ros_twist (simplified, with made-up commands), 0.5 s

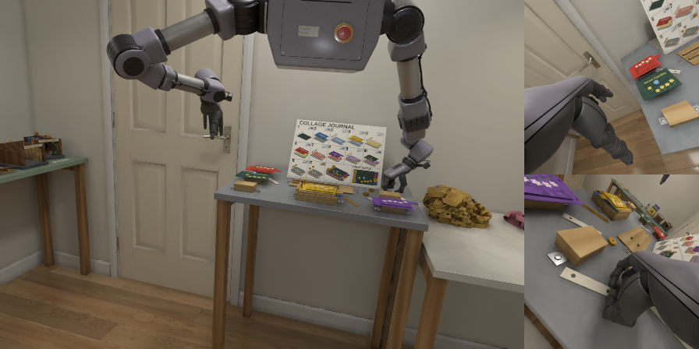R 431 -399 -1, 0 0 -100, -10 100 0, 5, tips 15 31 108, 22 58 109, 5 44 71, -11 40 63, -27 38 57. L 291 342 216, 0 0 -100, -100 0 0, 96, tips 15 12 123, 26 -105 124, 5 -106 125, -16 -106 122, -40 -102 103. Base. Camera -1025 68 400, 97 6 -24, 8 -99 7

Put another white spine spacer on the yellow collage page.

right_twist: {linear: {x: 0.000, y: 0.000, z: 0.024}, angular: {x: 0.00, y: 0.00, z: 0.00}}
right_gripper: {position: 0.000}
right_thumb: {thumb_x: 0.000, thumb_y: 0.007, thumb_z: -0.001}
right_index: {index_x: -0.002, index_y: -0.004, index_z: -0.002}
right_middle: {middle_x: 0.000, middle_y: 0.000, middle_z: -0.008}
right_ring: {ring_x: 0.000, ring_y: 0.000, ring_z: -0.005}
right_little: {little_x: 0.000, little_y: 0.001, little_z: -0.007}
left_twist: {linear: {x: 0.000, y: 0.000, z: 0.000}, angular: {x: 0.00, y: 0.00, z: 0.00}}
left_gripper: {position: 0.096}
left_thumb: {thumb_x: 0.000, thumb_y: 0.000, thumb_z: 0.000}
left_index: {index_x: 0.000, index_y: 0.000, index_z: 0.000}
left_middle: {middle_x: 0.000, middle_y: 0.000, middle_z: 0.000}
left_ring: {ring_x: 0.000, ring_y: 0.000, ring_z: 0.000}
left_little: {little_x: 0.000, little_y: 0.000, little_z: 0.000}
cmd_vel: {linear: {x: 0.000, y: 0.000}, angular: {z: 0.000}}
